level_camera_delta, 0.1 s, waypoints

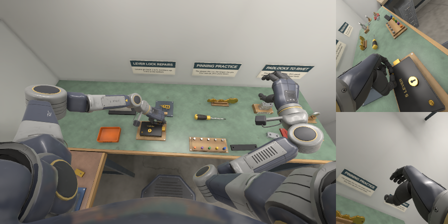R 382 384 356, 8 64 76, 7 -77 64, 50, tips 15 14 124, 21 79 126, 4 79 125, -12 80 122, -28 82 109. L -58 705 354, -1 100 0, -100 -1 4, 0, tips 17 -36 106, 20 -55 108, 7 -45 64, -10 -42 57, -22 -42 52. Base. Head 3 58. Camera 739, 0 85 53, 100 0 0

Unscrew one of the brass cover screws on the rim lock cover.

R501500500499499501500t500500500i500499500m500500500r500500500l500500499 L498501500500473500501t501493496i501509495m500499499r499499499l500500499 B500500500
